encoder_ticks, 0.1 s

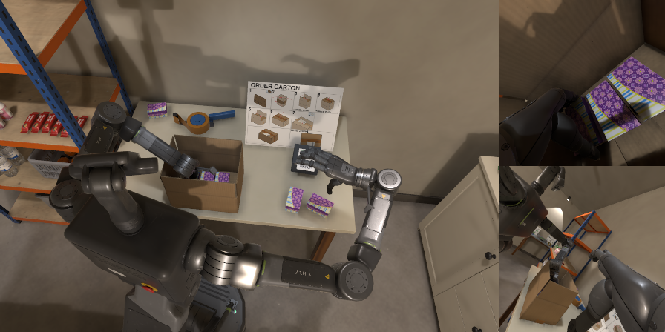R joints 45 73 -32 77 -22 95 100, 380 -362 1171, 0 71 -71, 0 71 71, 96, tips 15 -36 106, 21 130 107, 4 131 108, -12 131 105, -30 124 85. L joints 88 24 -124 109 -131 76 -65, 405 119 851, -18 9 -98, -94 -31 14, 94, tips 15 9 124, 21 -101 125, 4 -100 126, -13 -101 122, -28 -97 106. Torso joints 368. Base. Camera -220 -386 2047, 53 21 -82, 37 -93 0
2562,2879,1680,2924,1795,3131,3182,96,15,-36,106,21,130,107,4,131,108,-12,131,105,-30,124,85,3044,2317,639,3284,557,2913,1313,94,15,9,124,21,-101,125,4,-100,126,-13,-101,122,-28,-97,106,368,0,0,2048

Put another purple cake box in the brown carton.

2562,2879,1680,2924,1795,3131,3182,96,16,-36,106,21,131,107,4,131,109,-12,131,105,-30,126,84,3037,2316,636,3278,549,2909,1316,79,14,-6,127,21,-92,127,4,-97,126,-13,-99,122,-28,-97,106,369,0,0,2048
